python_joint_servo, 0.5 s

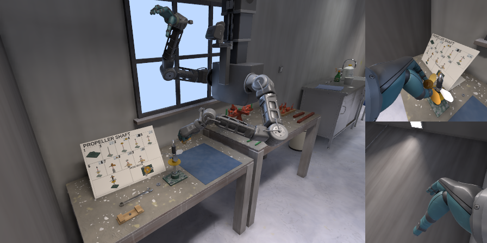R joints 97 11 -34 92 35 -76 37, 566 4 936, 71 42 -57, 56 18 81, 96, tips 15 -12 123, 21 106 124, 4 106 125, -13 107 122. L joints 32 40 -41 116 52 -62 46, 500 61 320, -13 -48 -87, -96 27 0, 14, tips 15 -26 124, 15 -65 125, 7 -44 63, -10 -42 56. Torso joints 488. Base. Camera 1126 895 851, -55 -74 -37, -79 61 -3
right.servo_j([1.695, 0.200, -0.586, 1.601, 0.606, -1.324, 0.648])
right.gripper.move(0.096)
right.move_thumb(0.015, -0.012, 0.123)
right.move_index(0.021, 0.106, 0.124)
right.move_middle(0.004, 0.106, 0.125)
right.move_ring(-0.013, 0.107, 0.122)
left.servo_j([0.551, 0.702, -0.718, 2.030, 0.901, -1.087, 0.794])
left.gripper.move(0.014)
left.move_thumb(0.015, -0.026, 0.124)
left.move_index(0.015, -0.065, 0.125)
left.move_middle(0.007, -0.044, 0.063)
left.move_ring(-0.010, -0.042, 0.056)
torso.move(0.488)
base.move(0.000, 0.000, 0.000)

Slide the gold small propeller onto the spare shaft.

left.servo_j([0.617, 0.571, -0.754, 1.947, 0.749, -1.142, 0.926])
left.gripper.move(0.000)
left.move_thumb(0.017, -0.041, 0.120)
left.move_index(0.017, -0.051, 0.121)
left.move_ring(-0.010, -0.041, 0.057)
